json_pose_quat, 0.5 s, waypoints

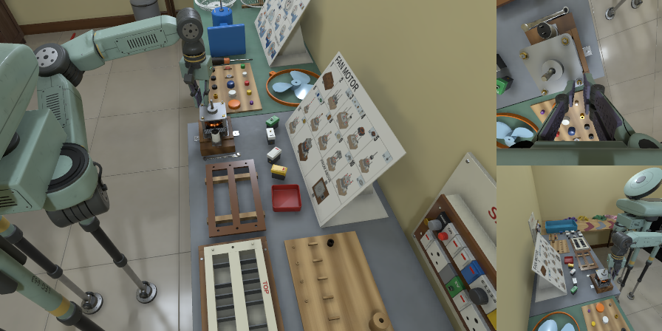R 515 384 130, -1 0 -100, -95 32 1, 14. Base. Camera 571 -477 770, 6 66 -75, 99 -14 -4
{"arm": {"position": [0.515, 0.384, 0.130], "rotation": [0.002, 0.585, -0.811, -0.003], "gripper": 0.014}, "base": [0.000, 0.000, 0.000]}

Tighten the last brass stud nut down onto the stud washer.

{"arm": {"position": [0.509, 0.383, 0.130], "rotation": [0.000, 0.922, -0.387, 0.000]}}
